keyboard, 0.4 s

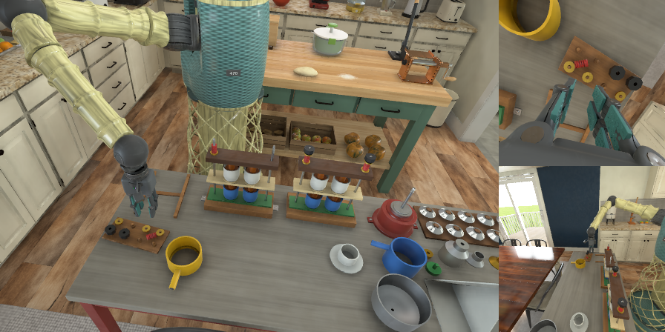R -277 730 607, 1 100 0, -100 1 2, 33. Camera 1674, 5 66 75, 100 -7 0

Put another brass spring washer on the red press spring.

> a7 f15 s5 q1
